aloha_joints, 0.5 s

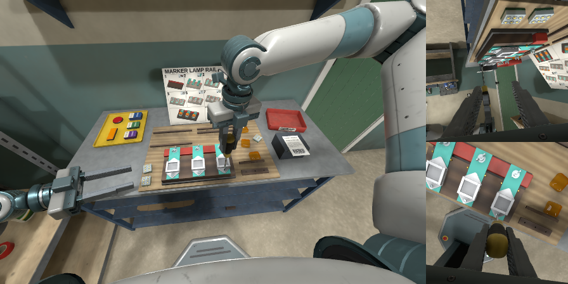R joints 112 31 -97 131 108 -80 82, 418 -89 211, 0 3 -100, 27 -96 -3, 29. L joints -31 57 24 138 -60 49 -57, 373 239 155, 33 -91 -26, 94 34 0, 54. Torso joints 631. Base. Camera 130 -7 573, 65 -7 -75, -11 -99 0
[-0.540, 1.002, 0.423, 2.404, -1.054, 0.858, -0.994, 0.42, 1.963, 0.544, -1.685, 2.279, 1.882, -1.400, 1.425, 0.23, 0.631, 0.000, 0.000, 0.000]

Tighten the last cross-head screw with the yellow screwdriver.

[-0.540, 1.002, 0.423, 2.404, -1.054, 0.858, -0.994, 0.42, 2.026, 0.531, -1.759, 2.296, 1.882, -1.335, 2.077, 0.16, 0.631, 0.000, 0.000, 0.000]
